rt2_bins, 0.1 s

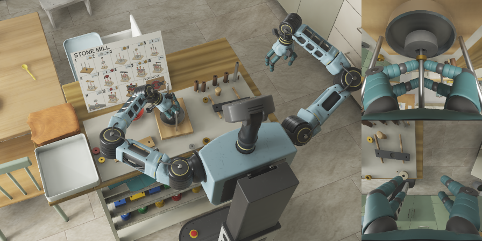R 406 -356 300, 0 0 -100, 1 -100 0, 72, tips 19 -44 131, 19 44 131, -19 44 131, -19 -44 131. L 486 77 90, -7 -64 -76, 99 -13 2, 6, tips 19 10 109, 19 -12 109, -19 -7 108, -19 7 108. Base. Camera -529 487 1649, 51 -21 -83, -38 -92 1

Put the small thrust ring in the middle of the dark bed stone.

0 128 128 128 128 128 128 89 128 128 128 128 128 128 128 128 128 128 128 128 128 128 127 128 128 128 255 128 128 128 128 128 128 128 128 128 128 128 128 128 128 128
